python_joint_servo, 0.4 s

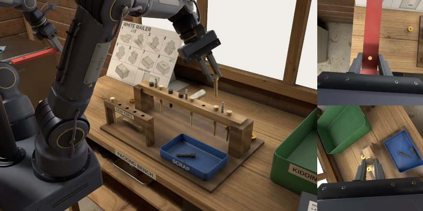R joints 13 14 19 95 -57 74 138, 470 -371 1122, 16 -48 -86, -86 37 -36, 16. L joints 7 -14 -7 121 -19 45 -9, 364 336 1093, 42 0 -91, -1 -100 0, 36. Torso joints 541. Base. Camera -239 -841 1492, 62 62 -48, 69 -72 -4
right.servo_j([0.236, 0.240, 0.339, 1.659, -0.989, 1.297, 2.416])
right.gripper.move(0.016)
left.servo_j([0.117, -0.251, -0.120, 2.113, -0.328, 0.783, -0.152])
left.gripper.move(0.036)
torso.move(0.541)
base.move(0.000, 0.000, 0.000)

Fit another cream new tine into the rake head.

right.servo_j([-0.013, 0.605, 0.364, 1.353, -1.196, 1.796, 2.138])
right.gripper.move(0.008)
left.servo_j([0.116, -0.254, -0.119, 2.112, -0.327, 0.787, -0.152])
left.gripper.move(0.024)
